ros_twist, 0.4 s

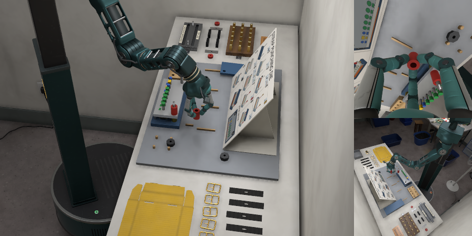R 324 -440 110, 0 -2 -100, -87 50 -1, 19, tips 0 -17 151, 15 9 152, -16 9 151. Base. Camera -193 -1729 1358, 24 70 -68, 94 -34 -2

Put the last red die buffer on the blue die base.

twist: {linear: {x: -0.005, y: 0.210, z: 0.099}, angular: {x: 0.01, y: -0.01, z: 0.16}}
gripper: {position: 0.004}
thumb: {thumb_x: 0.000, thumb_y: 0.000, thumb_z: 0.000}
index: {index_x: 0.000, index_y: 0.000, index_z: 0.000}
middle: {middle_x: 0.000, middle_y: 0.000, middle_z: 0.000}
cmd_vel: {linear: {x: 0.000, y: 0.000}, angular: {z: 0.000}}
